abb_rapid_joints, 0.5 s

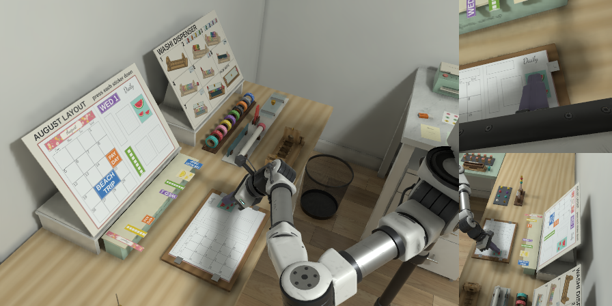R joints -45 83 104 130 143 72 -77, 708 -171 40, 61 -20 -77, -30 -95 0, 0. Torso joints 610. Camera 645 632 908, 6 -76 -65, -99 -14 7
MoveAbsJ [-45.0,82.7,103.6,129.9,143.0,72.0,-77.0], vmax, fine, tool0;
g_MoveTo 0.0;
Set_torso [609.8];

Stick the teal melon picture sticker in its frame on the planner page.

MoveAbsJ [-44.8,81.9,105.6,129.1,145.0,71.1,-77.7], vmax, fine, tool0;
g_MoveTo 0.4;
Set_torso [612.4];
